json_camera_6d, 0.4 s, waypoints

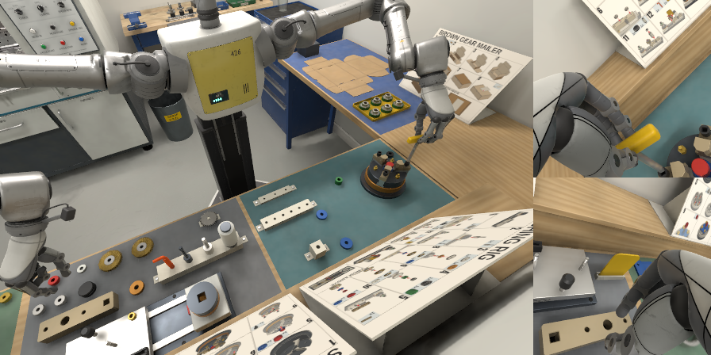R -495 245 575, 7 66 75, -28 73 -62, 10, tips 16 33 135, 17 71 136, 7 47 81, -11 43 71. L 479 -127 750, 7 68 73, -21 -71 67, 9, tips 17 -38 134, 26 -63 135, 7 -64 135, -11 -47 60. Camera 732, -6 -66 -75
{"right": {"position": [-0.495, 0.245, 0.575], "rotation": [0.957, 0.169, -0.237, -0.282, 0.734, -0.618], "gripper": 0.010, "thumb": [0.016, 0.033, 0.135], "index": [0.017, 0.071, 0.136], "middle": [0.007, 0.047, 0.081], "ring": [-0.011, 0.043, 0.071]}, "left": {"position": [0.479, -0.127, 0.750], "rotation": [-0.976, 0.201, -0.089, -0.207, -0.709, 0.674], "gripper": 0.009, "thumb": [0.017, -0.038, 0.134], "index": [0.026, -0.063, 0.135], "middle": [0.007, -0.064, 0.135], "ring": [-0.011, -0.047, 0.060]}}

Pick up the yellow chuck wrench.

{"right": {"position": [-0.495, 0.245, 0.575], "rotation": [0.957, 0.168, -0.237, -0.282, 0.734, -0.617], "gripper": 0.011, "thumb": [0.016, 0.033, 0.135], "index": [0.017, 0.072, 0.136], "middle": [0.007, 0.047, 0.081], "ring": [-0.011, 0.043, 0.071]}, "left": {"position": [0.481, -0.128, 0.750], "rotation": [-0.973, 0.210, -0.097, -0.220, -0.707, 0.672], "gripper": 0.000, "thumb": [0.022, -0.086, 0.105], "index": [0.020, -0.036, 0.122], "middle": [0.005, -0.038, 0.121], "ring": [-0.011, -0.046, 0.061]}}
